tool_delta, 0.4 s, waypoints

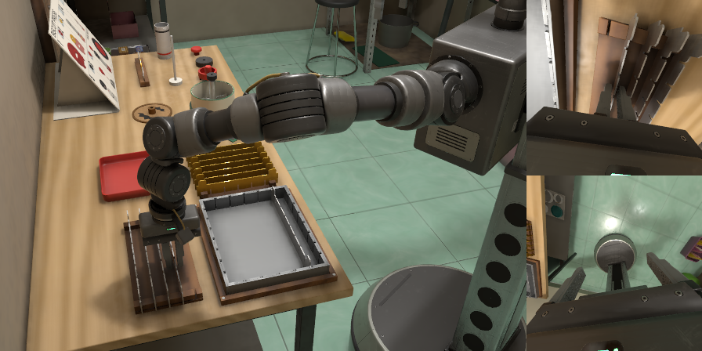R 338 493 1450, 0 100 0, 68 0 73, 110. L -177 799 822, 0 100 0, -96 0 -27, 11. Camera 826, 0 58 81, 100 0 0

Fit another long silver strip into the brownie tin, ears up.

R500500500 L500500500500500500489
